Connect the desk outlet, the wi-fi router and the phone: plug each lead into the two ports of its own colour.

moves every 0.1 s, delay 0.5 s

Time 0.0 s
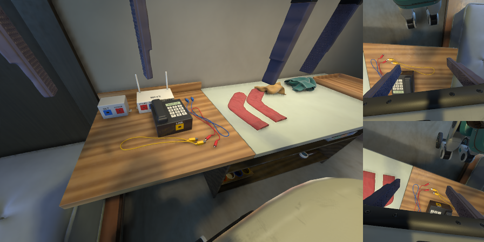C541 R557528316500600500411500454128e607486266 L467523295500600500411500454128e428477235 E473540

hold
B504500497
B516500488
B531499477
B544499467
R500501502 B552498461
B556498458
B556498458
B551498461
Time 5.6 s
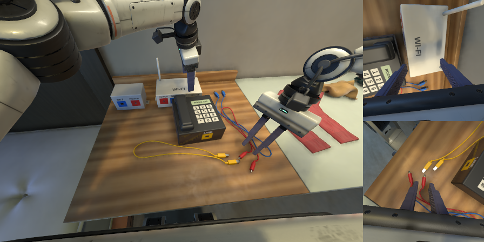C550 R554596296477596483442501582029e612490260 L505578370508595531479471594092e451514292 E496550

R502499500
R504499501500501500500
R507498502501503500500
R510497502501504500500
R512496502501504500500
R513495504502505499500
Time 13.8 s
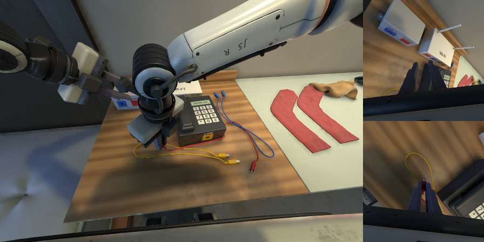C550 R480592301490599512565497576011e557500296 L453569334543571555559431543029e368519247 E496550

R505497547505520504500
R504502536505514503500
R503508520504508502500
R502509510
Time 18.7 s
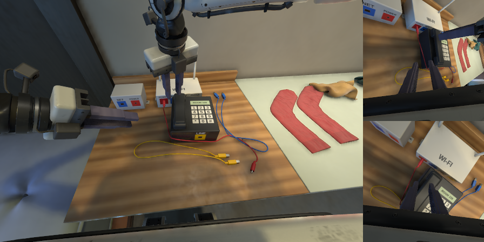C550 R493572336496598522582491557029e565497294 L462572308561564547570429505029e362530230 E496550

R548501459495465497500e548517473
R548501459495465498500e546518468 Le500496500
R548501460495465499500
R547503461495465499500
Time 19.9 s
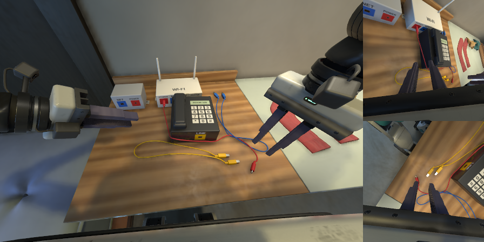C550 R553577286492600495439499579029e627520260 L462572308561564547570429505029e362529230 E496550

R500505499e500502500
Re499498500
hold
hold
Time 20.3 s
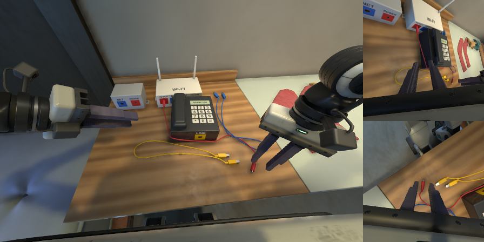C550 R556593282492599489417500555029e629526258 L462572308561564547571429505029e362529230 E496550

R499504499500500500491
R499510498
R498516497
R498518497
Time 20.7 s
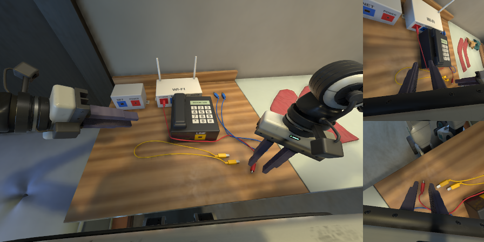C550 R556596282492599489416500554029e629527258 L462572308561564547571429505029e362529230 E496550

R499515498
R499510499
R499505500
R500502500500500500480
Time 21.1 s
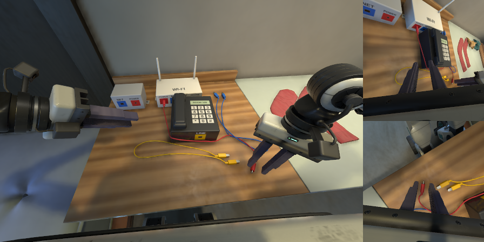C550 R555598282493599489416500554028e629527259 L462572308561564547571429505029e362529230 E496550

hold
hold
hold
R500499500
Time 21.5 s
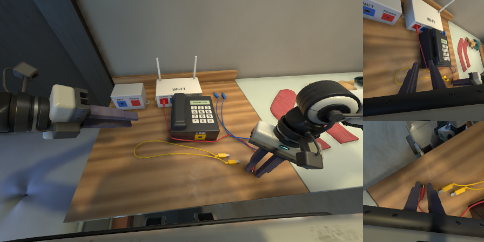C550 R555605281492599489416500554020e629529260 L462572308561564547571429505029e362529230 E496550

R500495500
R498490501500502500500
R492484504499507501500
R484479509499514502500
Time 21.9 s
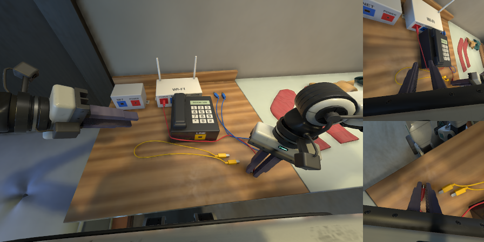C550 R555605281492599489416500554011e629529260 L462572308561564547571429505029e362529230 E496550

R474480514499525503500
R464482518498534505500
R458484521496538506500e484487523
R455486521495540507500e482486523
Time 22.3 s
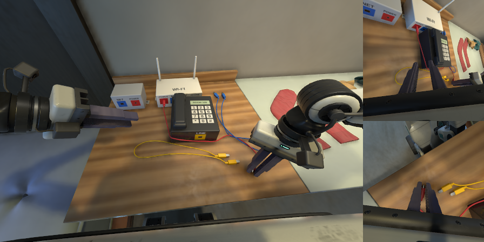C550 R554603281492599489416500555011e629529260 L462572308561564547571429505029e362529230 E496550

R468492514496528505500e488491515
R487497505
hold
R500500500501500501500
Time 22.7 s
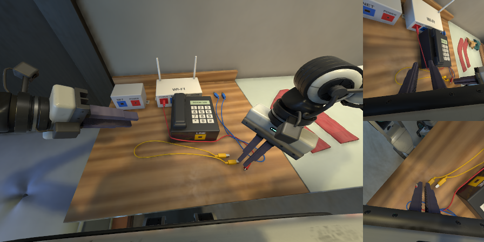C550 R543594286484598491441498581000e624524267 L462572308561564547571429505029e362529230 E496550

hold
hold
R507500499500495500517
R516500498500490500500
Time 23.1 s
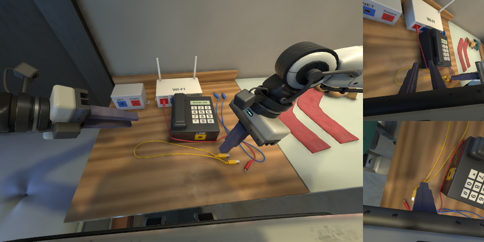C550 R530591292475597493477501597000e618520274 L462572308561564547571429505029e362529230 E496550

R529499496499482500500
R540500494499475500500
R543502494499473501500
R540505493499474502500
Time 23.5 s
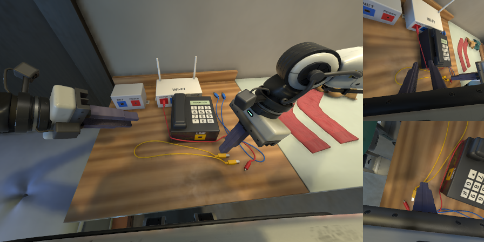C550 R530591292474596494477500597000e619520273 L462572308561564547571429505029e362529230 E496550

R528509494499480501500
R516512495499488500500
R506511497
R501508498500498499500
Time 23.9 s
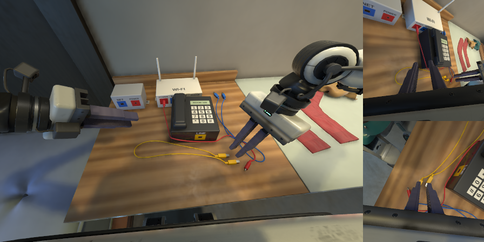C550 R542591291476596487452500588017e625525266 L462572308561564547571429505029e362529230 E496550

R499504499
R499501500500500500500
hold
R500500500
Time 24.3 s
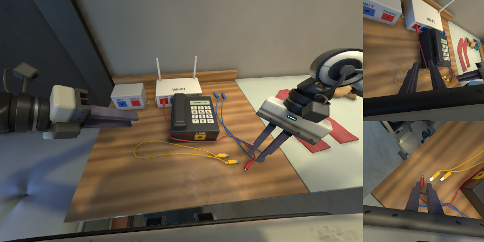C550 R555594288479595479429500570017e630529258 L462572308561564547570429505029e362529230 E496550

R500501499
R499505498500499500500
R498510498
R496515497500498500500
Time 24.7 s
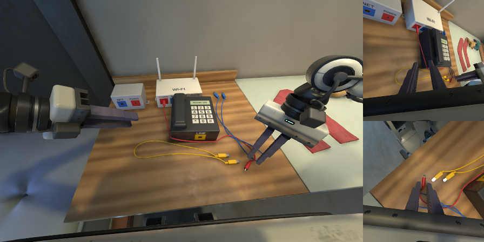C550 R555596288480596478427500569017e629530258 L462572308561564547571429505029e362529230 E496550

R496518496501498500500e497499504
R497515497e499500502
R498509498
R499506499
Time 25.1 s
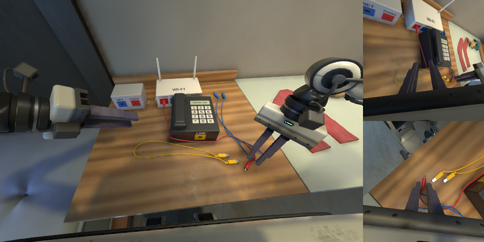C550 R555598287480596478427500568017e630530258 L462572308561564547571429505029e362529230 E496550

R500503500500500500483
R500500500
hold
hold
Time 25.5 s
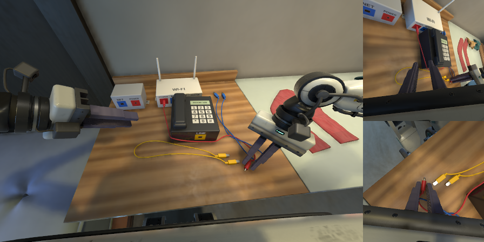C550 R553605286481596478426500567017e629531259 L462572308561564547571429505029e362529230 E496550

hold
hold
R500499500
R500495500
R499489500500501500500
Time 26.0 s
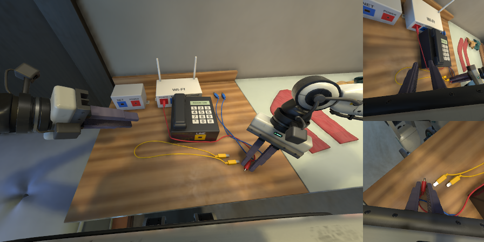C550 R553606286480596479426500567017e629531260 L462573308561564547571429505029e362529230 E496550

R497480499500507500500
R494472499500514500500
R490469498500521500500
R488470497499524500500
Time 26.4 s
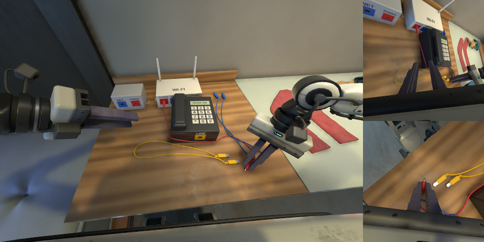C550 R553605286480596479426500567011e629531260 L462573308561564547571429505029e362529230 E496550

R490478498499520500500
R493486499499514501500
R497493499500508501500
hold
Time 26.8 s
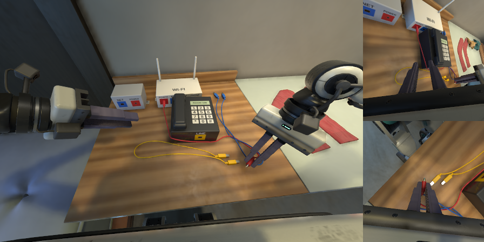C550 R551595285478596482437499578011e630530258 L462573308561564547571429505029e362529230 E496550

hold
hold
hold
hold
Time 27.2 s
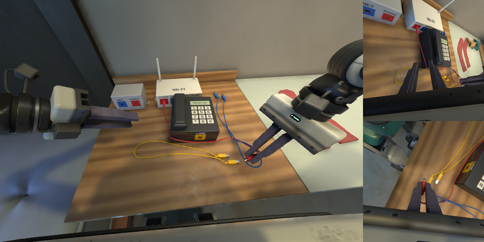C550 R547587285473596488460500592011e630528255 L462573308561564547571429505029e362529230 E496550

B500500502
B500500513
B500500530
R499500500 L499500500 B500500546
R498500501 B500500556
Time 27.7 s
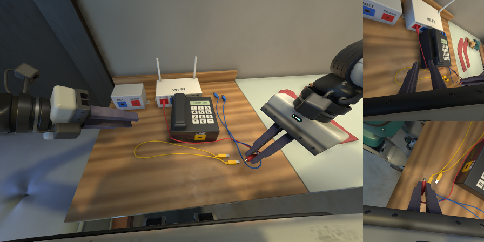C550 R547587284473596489461500592011e631528255 L462573308561564547571429505029e362529230 E496550

L499500500 B500500559
B500500555
B500500544
B500500527
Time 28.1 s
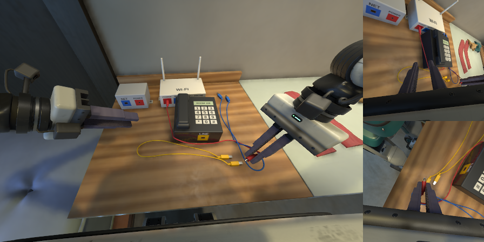C550 R547587284473596489461500592011e631528255 L462573308561564547571429505029e362529230 E496550

R501500499 L501500500 B500500510
L502500500
R501500500
hold
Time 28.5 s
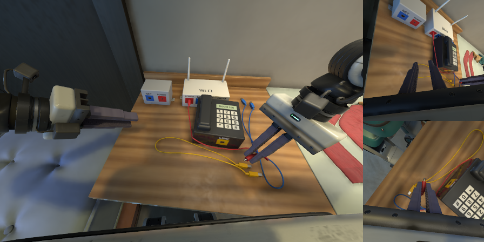C550 R547587285473596489461500592011e630528255 L462573308561564547571429505029e362529230 E496550

hold
R494500501500503499500 L498500504
R486501503500507498500 L496499510
R475502506499512497500 L492499518500499500500
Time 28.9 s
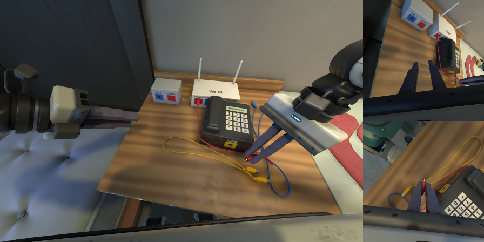C550 R547587284473596489461500592011e631528255 L462573308561564547570429505029e362529230 E496550

R466503508499516497500 L489499525500498500500
R459504510499520496500 L486499530
R454504511499523496500e460477546 L485498533500499500500
R453504511500524496500 L484498534500498500500
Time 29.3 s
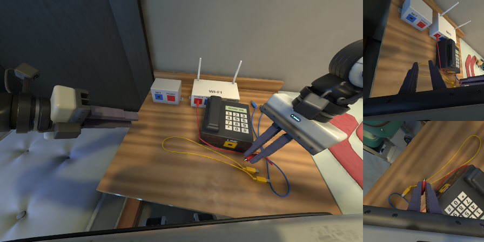C550 R546587285473596489463500593011e630528256 L462573309561564547571429505029e362529230 E496550

R454504513500524497500 L484498533500498500500
R456504517501526497500 L486498531501498500500
R459504522501528497500 L488498528501498500500
R461504528501530498500e450486519 L490499520e504495509
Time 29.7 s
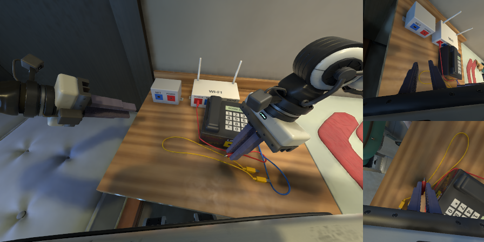C550 R532588288477597494485503599011e620521272 L457572319560564548571429506029e363528235 E496550

R464505533502532498500 L494499512
R467504535503533498500 L497499506
R471505537504533499500
R477505541504533500500
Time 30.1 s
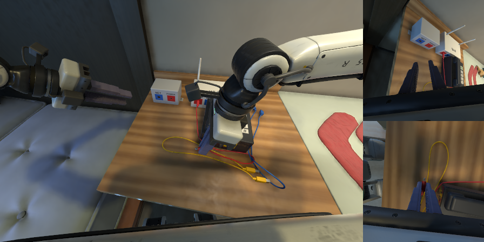C550 R512590294483599501523503597011e598513290 L451571333559564549570429508029e365526241 E496550

R483505545505533501500
R487505548506533502500
R490506549506533502500
R492506548506532502500
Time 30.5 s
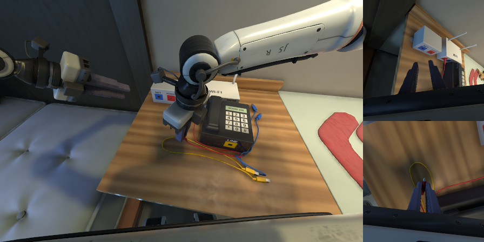C550 R496592308490599509565500576011e575508297 L448571340559564550570429508029e366525244 E496550

R493505546507529503500
R494503540507522503500
R497502532505515502500
R499501520503509501500
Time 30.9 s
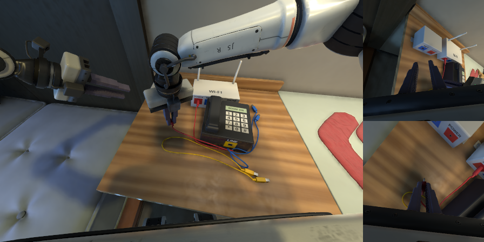C550 R487595327497598519594496534011e560509300 L448571340559564550570429508029e366525244 E496550

R500501511
R500500505
hold
hold
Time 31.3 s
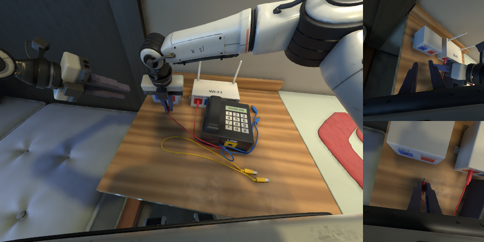C550 R484597347504596527600499492011e549514301 L448571340558564550570429508029e366525244 E496550

R501500503501500500500
R501500507502500500500
R502500510
R502500510502500500500
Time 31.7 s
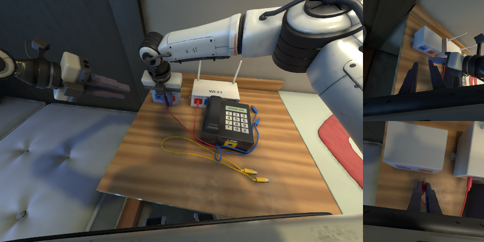C550 R484597353505596529599500484011e546516301 L448571340559564550570429508029e366525244 E496550

R501500508
R501500507
R500500507
R501500508
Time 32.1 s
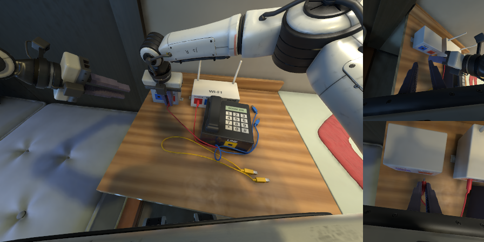C550 R484597355505595530599500484011e546516301 L448571340559564550570429508029e366525244 E496550

R502500511502500500500
R503500514
R503499515503500500500
R503499516504500500500
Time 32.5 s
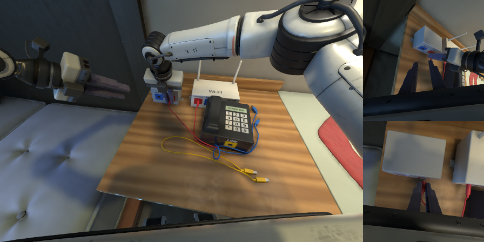C550 R485597358505595531599500484011e546517301 L448571340559564550570429508029e366525244 E496550

hold
hold
hold
R502499510
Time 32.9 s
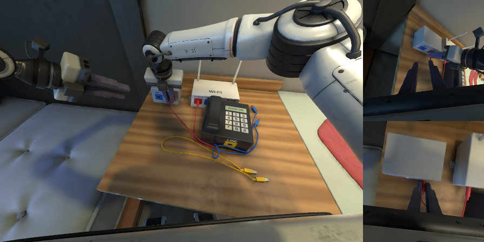C550 R485598360505595531599500484011e545518302 L448571340559564550570429508029e366525245 E496550

R501500506503500501500
R501500503501500501500e501494499
R500500500e500495499
R500500499
R500500499500500500518
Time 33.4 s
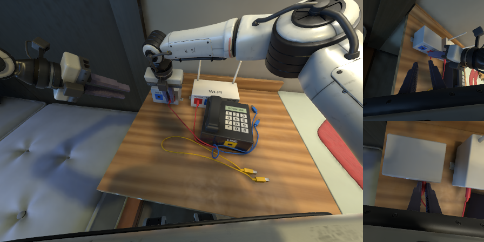C550 R485598360505595531599499484011e544518302 L448571340559564550570429508029e366525245 E496550

hold
hold
hold
R500499500 L501500500
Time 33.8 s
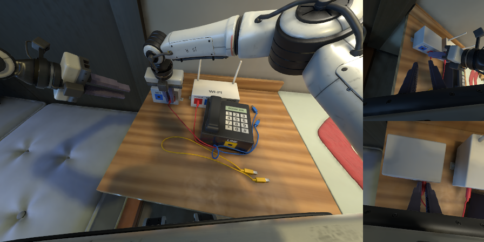C550 R485598360505595532599500484011e545517301 L448571340559564550570429508029e366525244 E496550

R500495499 L507501496
R501490497 L515501490
R506483494499501500500 L528502482500501500500
R513475491498503501500 L539503476
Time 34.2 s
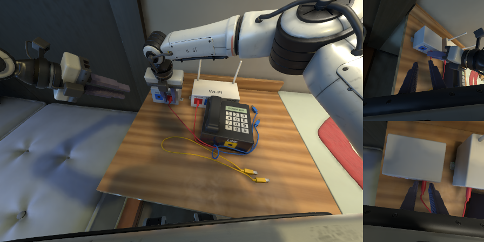C550 R485598359505595532599500484029e545517301 L448571340559564550570429508029e366525244 E496550

R524472489497505502500 L548503471500502500500
R536470489497506503500 L552503467e512485520
R545471488496507503500 L550504468499502500500e516483524
R550473488495508503500 L544503472
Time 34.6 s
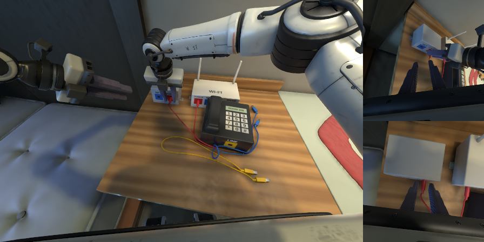C550 R485595359505595532599500484029e546515301 L451571338559564550570429508029e366524244 E496550

R553479488494509502500 L532503480
R554485488494509502500 L520501488500501499500
R556492488494509502500 L509500495
R558497487494509502500 L503500499
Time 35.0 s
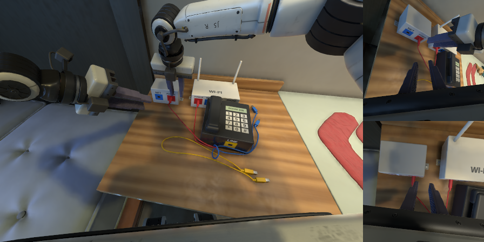C550 R496583354504596528597502478029e558507299 L471573325560564548571429507029e370520251 E496550

R558501487495509502500e545503479
R558503487495509502500e541505478
R556508487494509501500e537509479 L499500500
R554515487494508501500
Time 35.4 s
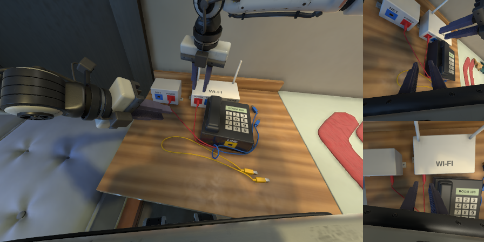C550 R518573349503598521594505465029e579502294 L486574316560564547571429505029e375516260 E496550

R552522488495509501500
R550527489495509501500
R546529490495508500500
R540529491495507500500
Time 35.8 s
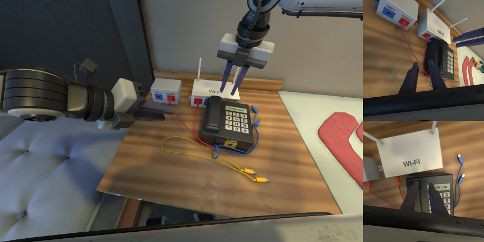C550 R544573344501599513588506452029e600504285 L487574316561564547570429505029e376516260 E496550

R529527493497505500500
R518523496498503500500
R508517498
R503510500e500500500
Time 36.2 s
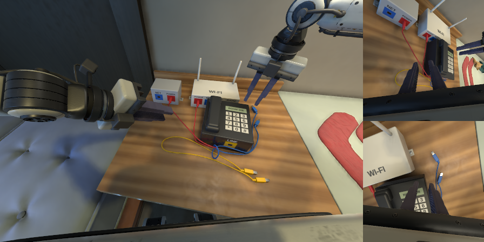C550 R567583338500600505580503441029e614512276 L487574316561564547570429505029e376516260 E496550

R500504500
hold
hold
hold
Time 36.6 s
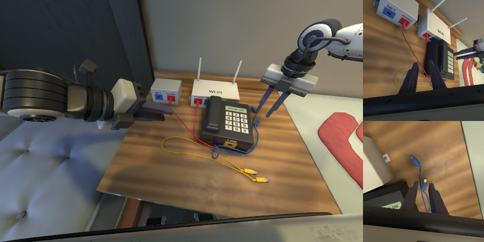C550 R581594335499600500575500434029e620518271 L487574316561564547570429505029e376516260 E496550

R500505500500500500489
R500511500
R500517500
R500519500501499500500
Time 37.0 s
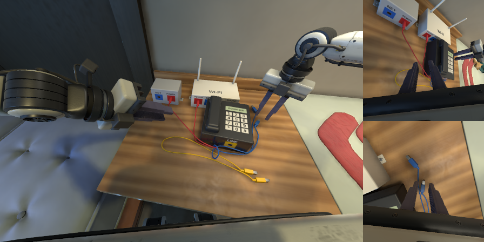C550 R581597335500600500575500434029e620518271 L487574316561564547570429505029e376516260 E496550

R500515500
R500510500
R499505500
R500502500500500500482
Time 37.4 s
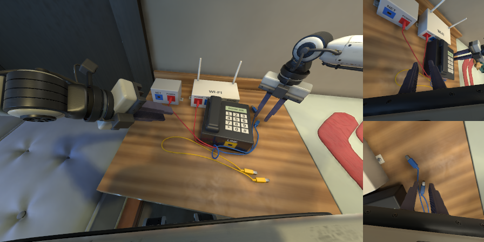C550 R581600335500600500575500434020e620519272 L487574316561564547570429505029e376516260 E496550

R500502500
hold
hold
hold
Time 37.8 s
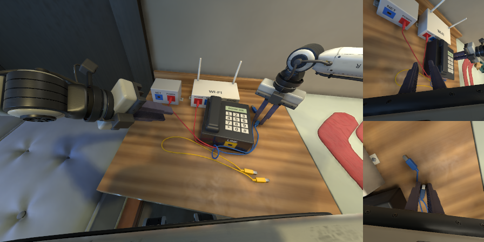C550 R581606335500600500576500435018e620521272 L487574316561564547570429505029e376516260 E496550

R501497499
R500491497
R497483491500499500500
R495477483500498500500
R492475470499496501500
R489476459499494502500e514499475
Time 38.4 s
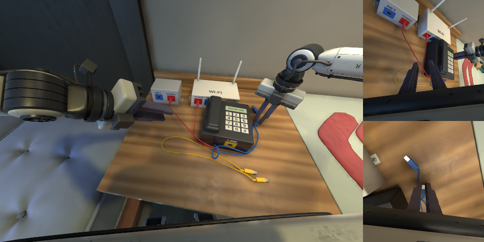C550 R581606335500600501576501435012e620522272 L487574316561564547570429505029e376516260 E496550

R486478452499493502500e515502472
R483480449499493502500e515506472
R478484451499492504500e511506477
R472489453499491505500
